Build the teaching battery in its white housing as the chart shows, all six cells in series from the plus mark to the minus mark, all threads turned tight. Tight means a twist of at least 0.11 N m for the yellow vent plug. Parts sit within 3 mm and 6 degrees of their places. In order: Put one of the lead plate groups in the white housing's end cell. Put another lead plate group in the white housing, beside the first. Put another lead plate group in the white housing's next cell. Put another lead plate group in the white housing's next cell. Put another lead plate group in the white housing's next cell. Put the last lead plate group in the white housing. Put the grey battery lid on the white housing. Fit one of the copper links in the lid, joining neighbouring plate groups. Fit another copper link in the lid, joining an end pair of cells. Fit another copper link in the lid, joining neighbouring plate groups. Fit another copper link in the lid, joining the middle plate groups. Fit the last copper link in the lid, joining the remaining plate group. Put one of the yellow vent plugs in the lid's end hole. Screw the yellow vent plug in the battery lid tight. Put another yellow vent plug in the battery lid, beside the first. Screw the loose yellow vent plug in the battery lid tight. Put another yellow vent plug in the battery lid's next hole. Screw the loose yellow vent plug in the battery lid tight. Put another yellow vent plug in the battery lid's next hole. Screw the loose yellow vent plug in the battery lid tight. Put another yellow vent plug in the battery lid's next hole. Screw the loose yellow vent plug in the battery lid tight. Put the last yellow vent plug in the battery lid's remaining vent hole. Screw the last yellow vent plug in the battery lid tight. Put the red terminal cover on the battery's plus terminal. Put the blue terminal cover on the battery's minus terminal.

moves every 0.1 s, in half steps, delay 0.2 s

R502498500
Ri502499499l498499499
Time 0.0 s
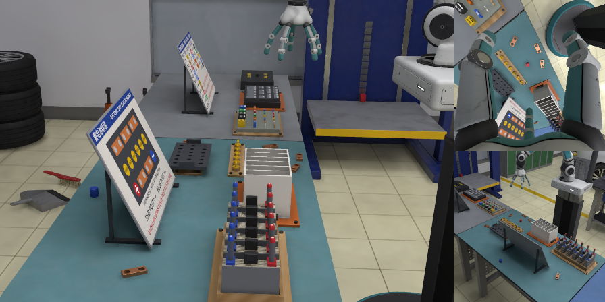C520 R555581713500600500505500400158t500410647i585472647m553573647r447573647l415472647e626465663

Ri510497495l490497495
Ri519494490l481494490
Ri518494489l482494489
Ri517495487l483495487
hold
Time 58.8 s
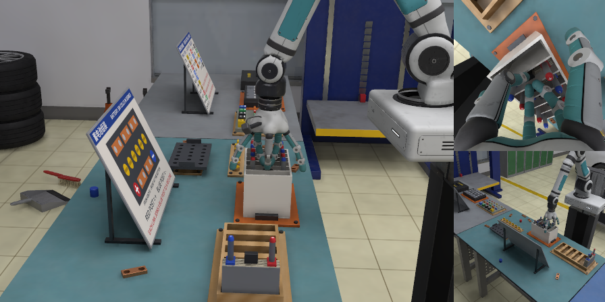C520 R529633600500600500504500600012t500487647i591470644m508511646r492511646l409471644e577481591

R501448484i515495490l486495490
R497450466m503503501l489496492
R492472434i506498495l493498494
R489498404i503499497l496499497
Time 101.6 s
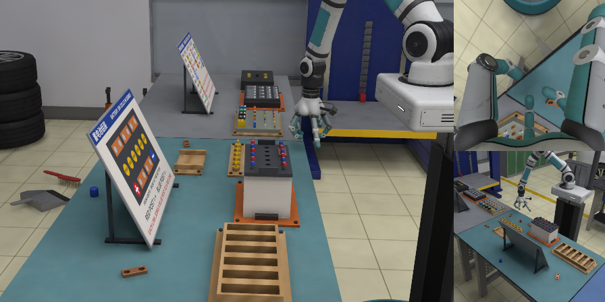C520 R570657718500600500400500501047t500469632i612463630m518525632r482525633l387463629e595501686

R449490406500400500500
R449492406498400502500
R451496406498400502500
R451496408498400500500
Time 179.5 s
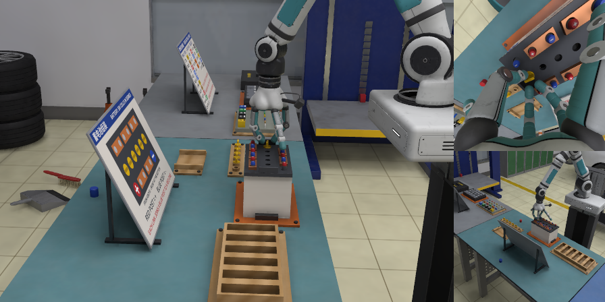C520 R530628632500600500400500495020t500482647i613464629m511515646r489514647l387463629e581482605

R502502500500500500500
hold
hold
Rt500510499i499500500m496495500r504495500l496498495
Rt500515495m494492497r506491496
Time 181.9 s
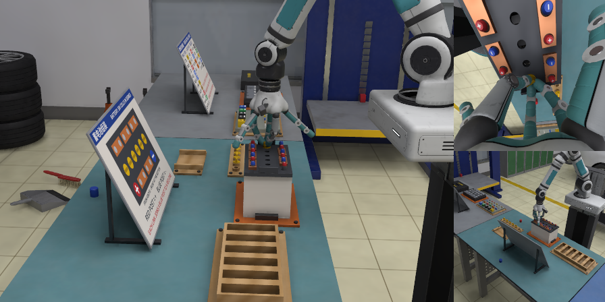C520 R530629632500600501481499598005t500494645i611464630m510510646r497511645l382462624e580482605

R500498502500600502500m491492493r503486492
R500498502500600502500m490494494r501485493
R500498504500600500500
R500498504500592500500
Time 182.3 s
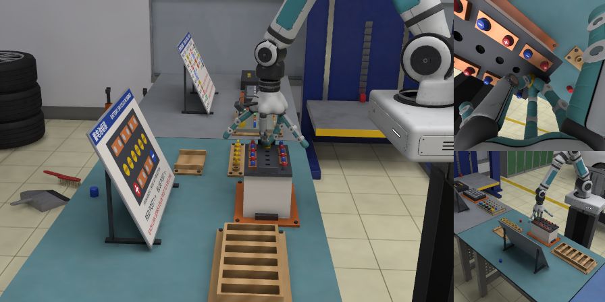C520 R530630632500600500553500584006t500494645i611464630m511507645r501514645l382462624e580482605

R500498504500558502500
R502498504500522502500m489497495r496483494
hold
Rt500516489
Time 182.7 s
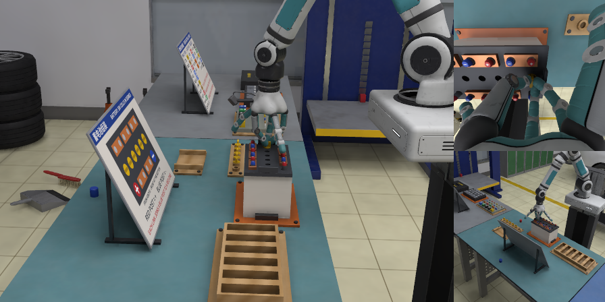C520 R530630632500600500585500553007t500495645i611464630m512506645r504515644l382462624e580482605

Rt500512492m493497497r499489496
R502496506t500504498m497499499r499496499
Rt500499500i500501500m500501500r499500500
Ri501500500m500501500r499500500
Ri500499500r499500500
Rt500500499m500502500r498501500
R500494504t500498499i499500500m502505500r497502500
R500476504t500492499i501500500m503510501r492504500l502500502
R498456508500496500500t500490500m503512502r489502501l503501503
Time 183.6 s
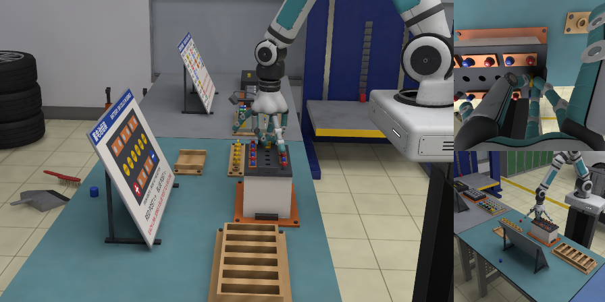C520 R531629632500600500585500553011t500491646i611464630m513505644r503517645l382462624e581482605

R495448522500478500500t500491500i501500500m499507502r489499502l504501504
R489452538500456500500t500497501m497502501r494496502
R482474555500432500500r497496501
R476500567500416500500m497498500l501500501
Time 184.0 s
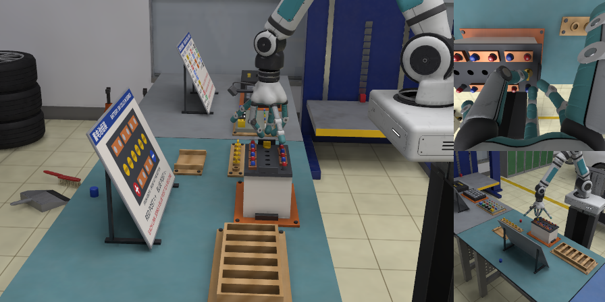C520 R529621635500600500578500562025t500480646i612463629m514517646r491518646l385463627e586479604

R474518571500410500500t500501500
R474526569500408500500
R478534565500408500500
R480542563502406500500
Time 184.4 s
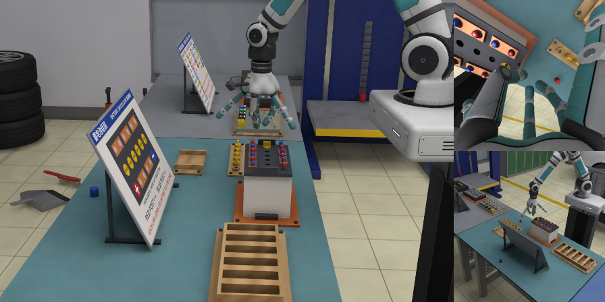C520 R523621650500600500527500596021t500482646i612463629m511515646r490515647l386463628e580485612

R480550559502404502500
R480556557500404502500
R480558555500404500500
R480560555502404500500
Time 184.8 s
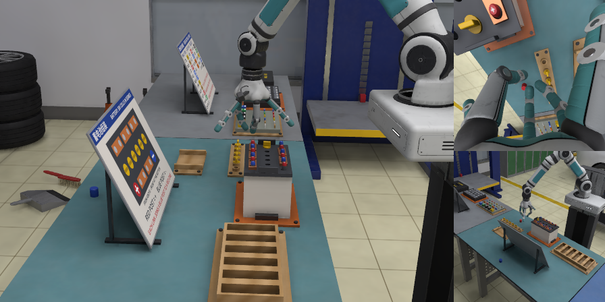C520 R518631663500600499457501590020t500482646i612463629m511515646r490515647l387463629e572495622

R482560553502404502500
R482558551502408502500
R485548544502424502500
R489536532502444500500
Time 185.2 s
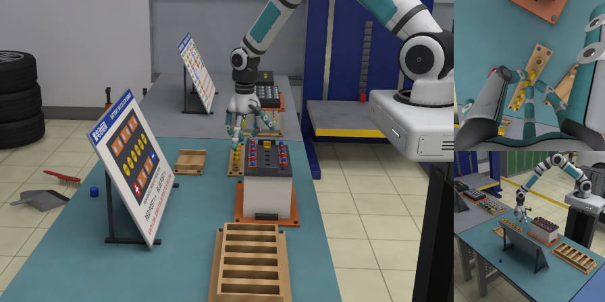C520 R514645676500600499408500539020t500482646i612463630m511515646r490515647l387463629e565509632

R496518516502468500500
R500504504
R502496500500498502500
hold
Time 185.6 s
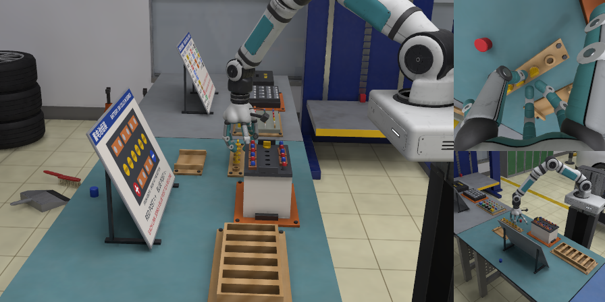C520 R511652682500600500400500504020t500482646i612463630m511515646r490515647l387463629e563515635

R502498498
hold
hold
hold
R502496496
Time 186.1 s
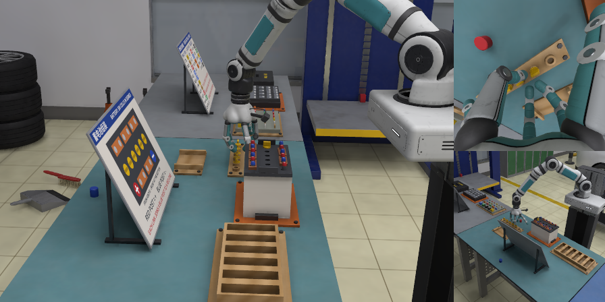C520 R512652682500600500400500504020t500482646i612463630m511515646r490515647l387463629e563514635

hold
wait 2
R494514492500502500500
R490528486
R492534488
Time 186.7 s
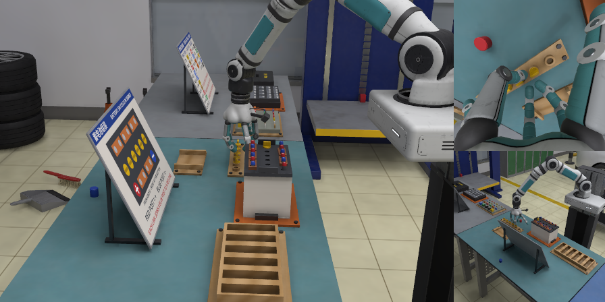C520 R511652681500600500400500504020t500482646i612463630m511515646r490515647l387463629e562515635

R498530494
R500516496
hold
hold
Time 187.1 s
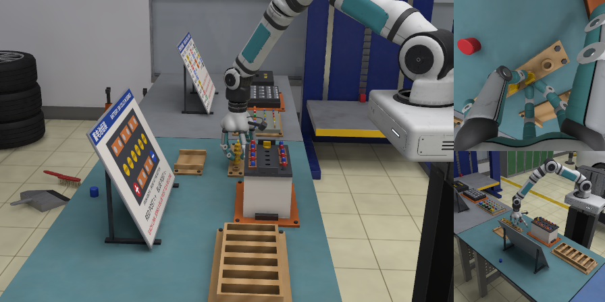C520 R510659679500600500400500505020t500482646i612463630m511515646r490515647l387463629e560519636

hold
Rt500509500i502499497m496495500r504494500l498500498
Rt500513497m494492497r506491496
Rt500515495i501500499m494492496r507491495l499500498
Rt500514493i499501501m493491494r507490493l501500500
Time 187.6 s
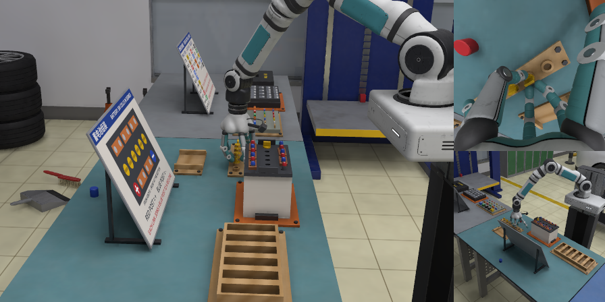C520 R510659679500600500400500505013t500487647i613463629m509512647r491512647l386463628e560519636

Rt500518490m492490493r507489492l502500502
Rt500518490l502500501
Rt500519489
hold
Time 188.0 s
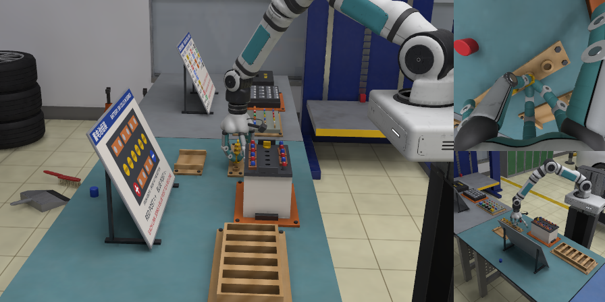C520 R510659679500600500400500505004t500493645i612464629m507510645r494510645l387463628e560519636

Rt500517488m493488492r507487491
hold
hold
R502474498
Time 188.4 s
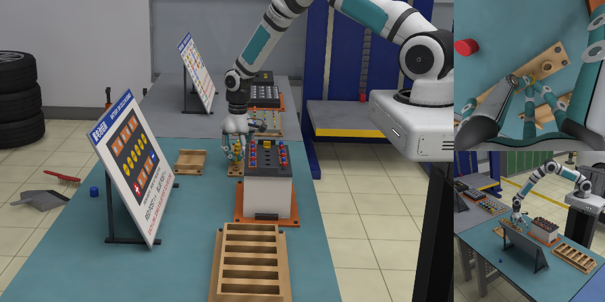C520 R510659679500600500400500505005t500495646i612464629m507511646r494511646l390464630e560519636

R504450494500494500500
R511430474500468500500
R517422455500440500500
R522418441500420500500
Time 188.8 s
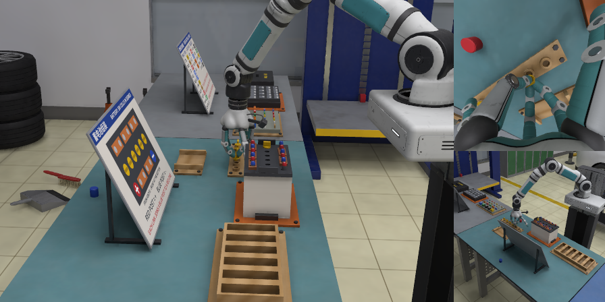C520 R510653678500600500400500500005t500495646i612464629m507511646r494511646l390464630e563512633

R528420433500410500500
R528422429500404500500
R528422427500404498500
R528424423500408498500
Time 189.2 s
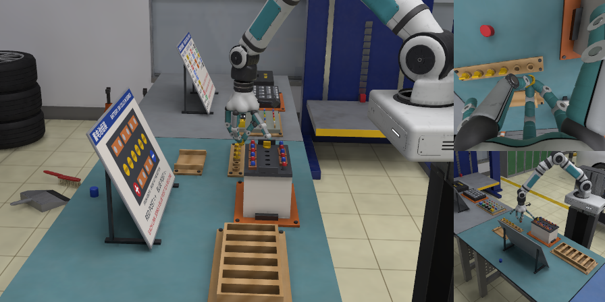C520 R515635665499600500419499442005t500495646i612464629m507511646r494511646l390464630e571495621

R530428419498412498500
R535438411498424498500
R537452405498442500500
R537474401498466500500
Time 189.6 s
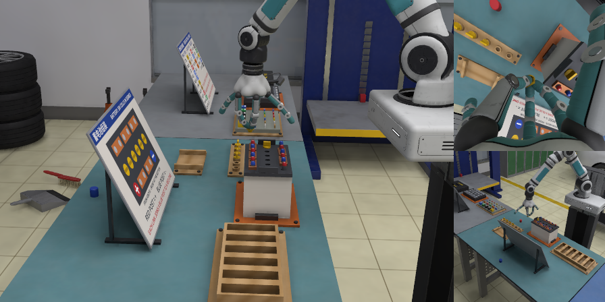C520 R521619648500600500474500403005t500495646i612464629m507511646r494511646l390464630e582482607

R537494405498486500500
R528524431
R515546460
R506552484
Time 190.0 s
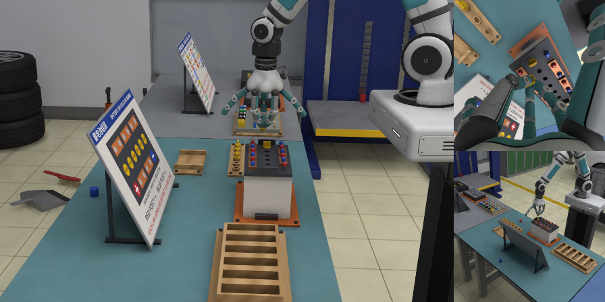C520 R529615627500600500497500400005t500495646i612464629m507511646r494511646l390464630e589477598

R502542496
R502524502500500500500
hold
hold
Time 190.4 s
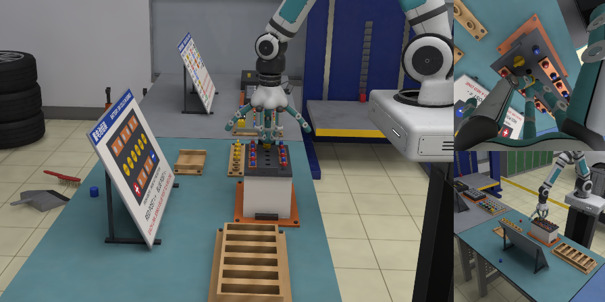C520 R530625624500600500496500400005t500495646i612464629m507511646r494511646l390464630e583480600

hold
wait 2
R502500502
hold
hold
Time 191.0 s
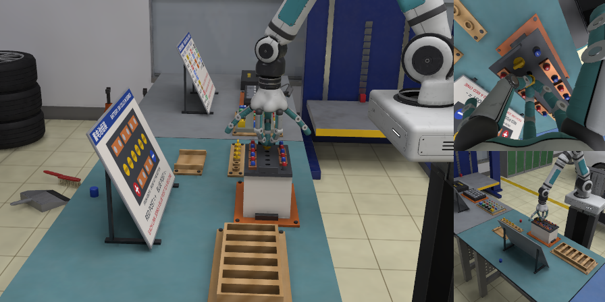C520 R530626624500600500496500400005t500495646i612464629m507511646r494511646l390464630e583480600

hold
R504504502
R504510504
R504512502
R502510500500508500500
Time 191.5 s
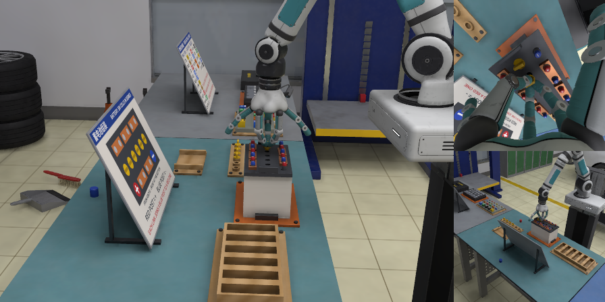C520 R530627625500600500496500400005t500495646i612464629m507511646r494511646l390464630e582480601

R502506500500544500500
R502502498500582500500
R502500498500600500500
R502500498500602500500
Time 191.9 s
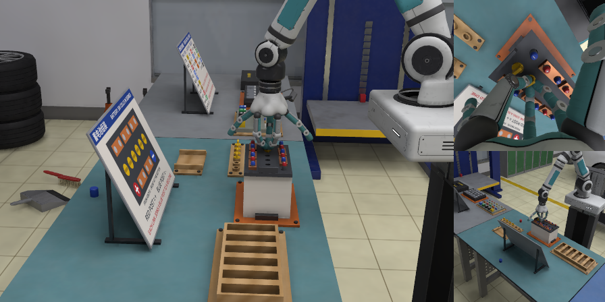C520 R530629625500600500465500406004t500494646i612464629m507511646r494511646l390464630e581481601

R502500498500604500500
R500500498500604500500
R500500498500604500500
R500500500500602500500
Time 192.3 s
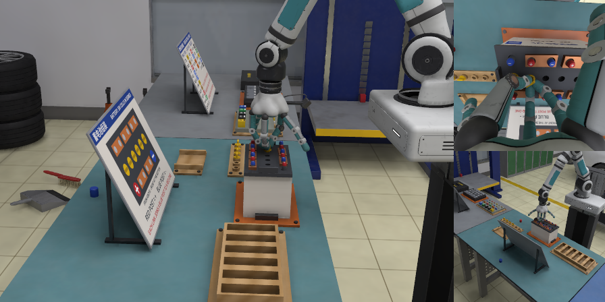C520 R530629624500600500409500458004t500494646i612464629m507511646r494511646l390464630e581481601

R500500500500602500500
R500500500500604502500
R500500500500604502500
R500500502500604500500
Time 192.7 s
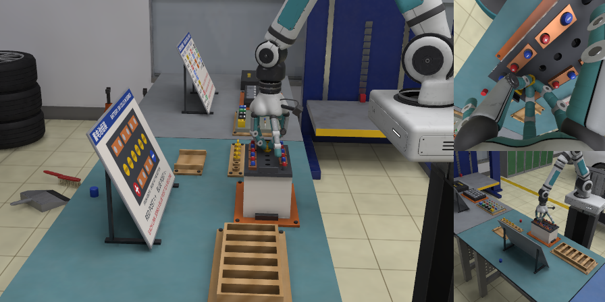C520 R530629624500600500406500535004t500494646i612464629m507511646r494511645l390464630e581481601

R500500502500604500500
R500500502500602500500
R500500502500602500500
R500500502500604500500
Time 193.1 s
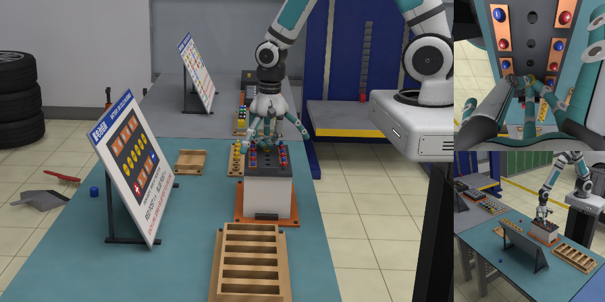C520 R530629624500600500458500591004t500494646i612464629m507510646r494511645l390464630e581481601

R500500504500604500500
R502500504500604500500
R502500504500604500500
R502500504500602500500
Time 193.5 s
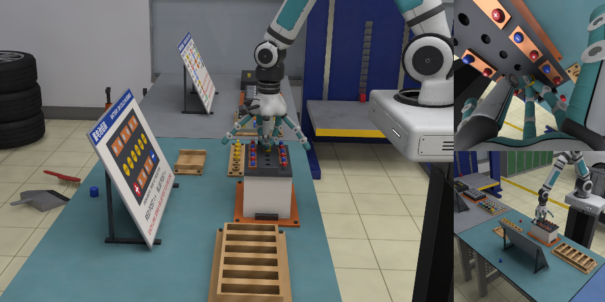C520 R530629624500600500535500594004t500494646i612464629m507510646r494511645l390464630e581481601

R504500504500602500500
R504500504500604500500
R504500502500604500500
R504500502500604500500
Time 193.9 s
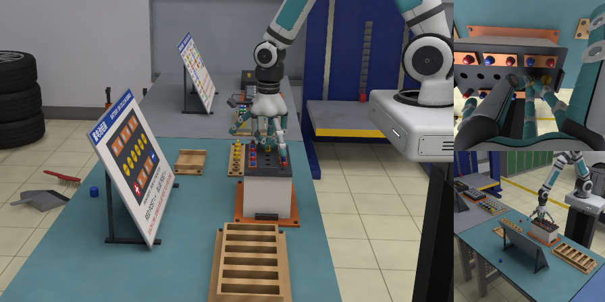C520 R529629624500600500591500542004t500494646i612464629m507510646r494511645l390464630e580481601

R504498502500600500500
R504498502500568500500
hold
R504498500500504500500
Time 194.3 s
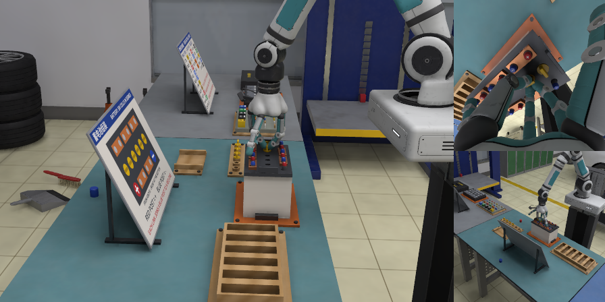C520 R529629625500600500597500476004t500494646i612464629m507510646r494511645l390464630e581481602

hold
Rt500515490m494490493r506489492
Rt500506496m497496497r502495497l499500500
Rt500499500m500501500r499500500l500501500
Rl501500500
R502498500m501501500r500501500
Rt500500499r500501500
R502498500t500498499m501502499r499502499
R502492500t500493500m503504500r496504500l497499498
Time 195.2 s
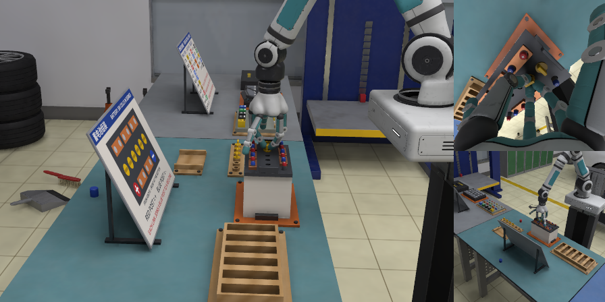C520 R530629625500600500597500474009t500492646i612464629m508512646r493512646l392464632e581481602

R502484500500498500500t500490500m503503500r497503500l499500500
R502482500500466500500t500493501m502501501r498501501
R502484500500424500500l500500501
R502490502500404500500m499499501
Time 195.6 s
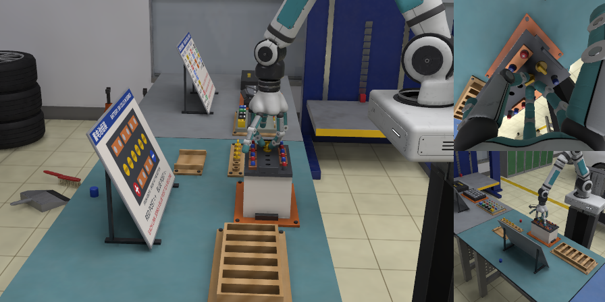C520 R530627624500600500598500478019t500484646i612464629m511515646r490515646l391464631e582480601

R502496502500400500500m499499500l498500499
R502498500500398500500l497500498
R502498500500398500500
R502498500500398500500
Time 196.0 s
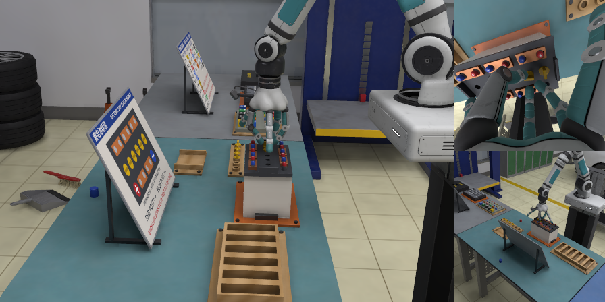C520 R530625625501600500588499547020t500482647i612464629m510514647r490515646l389464631e583480600

R502500500500398500500i500500501
R502500500500398500500
R502498500498398500500i500499500
R502498502498398500500
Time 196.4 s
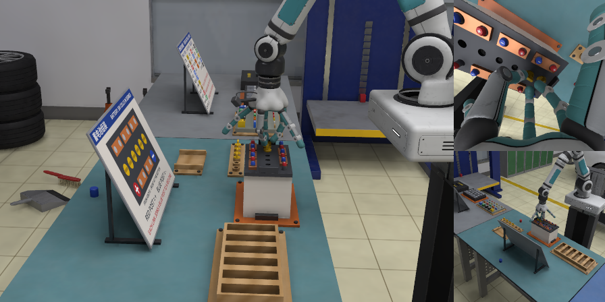C520 R530625624500600501530499596020t500482647i613464629m510514646r490515646l387464629e583480600

R502498502500400500500
R502500500500400500500i502500498
R502500500500398500500
R502498500500398500500i503499497
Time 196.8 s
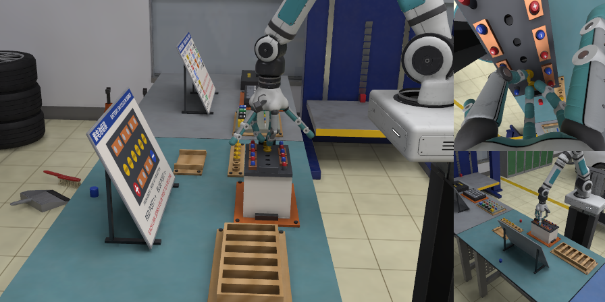C520 R530625625500600500455500589020t500482647i610464631m510514646r490515646l387464629e583480600

R502498500500398500500
R502498500500398500500
R502500500500398500500
R502498500500398500500
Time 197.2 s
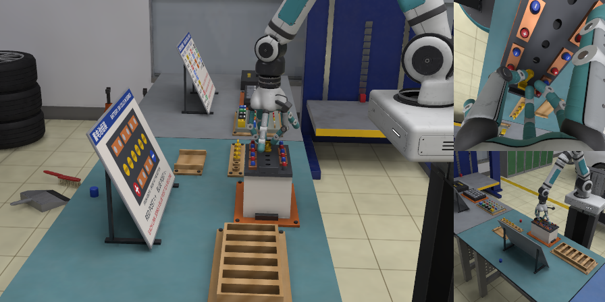C520 R530625624500600500405500532020t500482647i611464631m510514646r490515646l387464629e583480600

R502498500500400500500
R502498500500400500500
R504500500500398500500
R502500500500398500500
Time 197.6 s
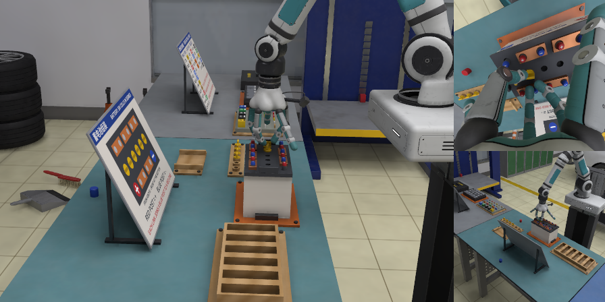C520 R530625624500600500410500457020t500482647i611464631m510514646r490515646l387464629e584479600

R502498500500398500500
R502498500500398500500
R502498500500398500500
R502498500500398500500
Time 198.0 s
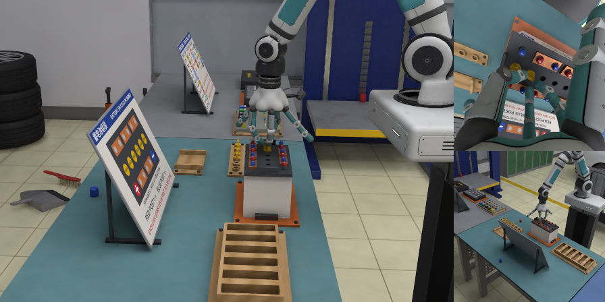C520 R530625624500600500466500406020t500482647i611464631m510514646r490515646l387464629e584480600

R502498500500398500500
R502500500500400500500
R502504500500400500500
R502508500500406500500
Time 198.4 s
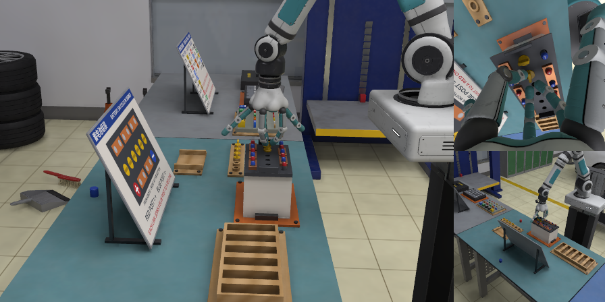C520 R530625624500600500541500409020t500482647i611464631m510514646r490515646l387464629e583480600

R502514500500440500500
R502516502
R502510502
hold
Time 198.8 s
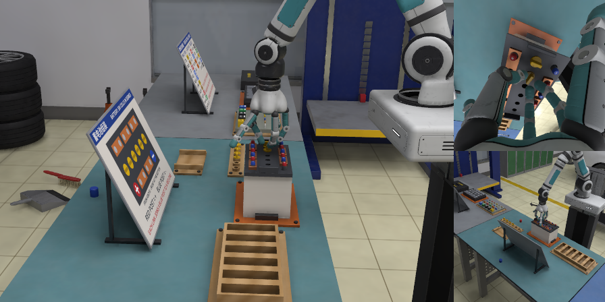C520 R530628624501600500583499444020t500482647i611464631m510514646r490515646l387464629e581481601

hold
Rt500509500i505499495m496495500r503494500l498499498
Rt500514496m494492497r505492497
Rt500516494m494491496r506491496l498499498
